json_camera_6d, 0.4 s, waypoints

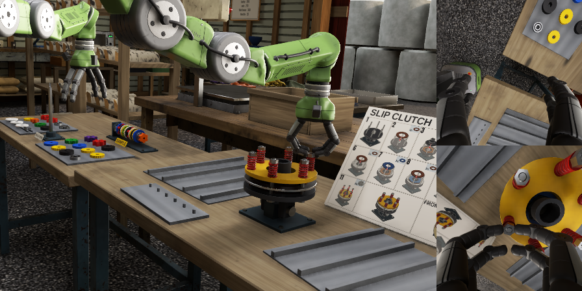R 227 26 1188, -6 97 22, -99 -9 12, 14, tips 19 -15 130, 18 15 131, -18 10 129, -18 -11 129. L -439 -164 1588, -5 97 22, 46 -18 87, 126, tips 19 74 147, 18 -74 147, -18 -74 146, -18 74 147. Base. Camera 1250, 6 -97 -22
{"right": {"position": [0.227, 0.026, 1.188], "rotation": [-0.136, 0.206, -0.969, -0.989, -0.087, 0.120], "gripper": 0.014, "thumb": [0.019, -0.015, 0.130], "index": [0.018, 0.015, 0.131], "middle": [-0.018, 0.010, 0.129], "ring": [-0.018, -0.011, 0.129]}, "left": {"position": [-0.439, -0.164, 1.588], "rotation": [-0.885, -0.150, 0.441, 0.463, -0.176, 0.869], "gripper": 0.126, "thumb": [0.019, 0.074, 0.147], "index": [0.018, -0.074, 0.147], "middle": [-0.018, -0.074, 0.146], "ring": [-0.018, 0.074, 0.147]}, "base": [0.000, 0.000, 0.000]}

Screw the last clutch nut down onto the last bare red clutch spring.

{"right": {"position": [0.240, 0.030, 1.180], "rotation": [-0.855, 0.063, -0.514, -0.515, -0.215, 0.830], "gripper": 0.010, "thumb": [0.019, -0.014, 0.130], "index": [0.018, 0.013, 0.130], "middle": [-0.018, 0.012, 0.130], "ring": [-0.018, -0.012, 0.130]}, "left": {"position": [-0.439, -0.164, 1.588], "rotation": [-0.885, -0.150, 0.441, 0.463, -0.175, 0.869], "gripper": 0.126, "thumb": [0.018, 0.073, 0.148], "index": [0.018, -0.073, 0.147], "middle": [-0.018, -0.075, 0.146], "ring": [-0.018, 0.075, 0.146]}, "base": [0.000, 0.000, 0.000]}
